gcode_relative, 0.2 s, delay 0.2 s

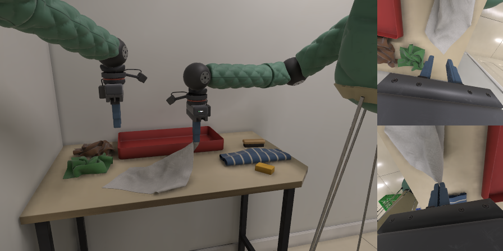R 580 124 125, 0 0 -100, 88 -47 0, 2. L 686 356 201, 0 0 -100, -88 47 0, 32. Base. Camera -55 697 417, 73 -62 -28, -65 -76 0

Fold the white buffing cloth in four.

T1 G91 G1 X-1.2 Y-5.7 Z-6.0 A0.2 B0.5 C0.0 S0.0
